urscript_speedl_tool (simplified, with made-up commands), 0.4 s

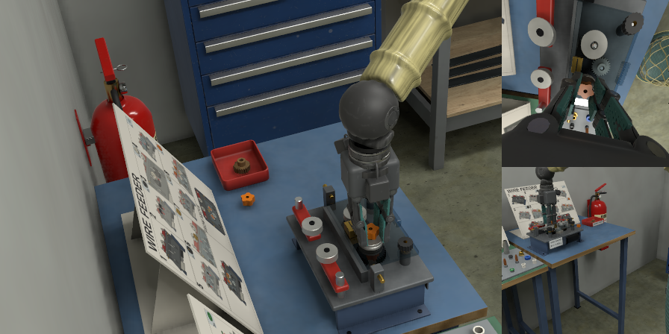R 103 867 938, 0 100 -1, 98 0 18, 24. Camera 1009, -7 61 79, 99 11 0

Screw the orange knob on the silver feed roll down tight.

speedl(in_tool([0.000, -0.001, 0.000, 0.01, -0.01, -2.20]), a=5)
rq_move(174)
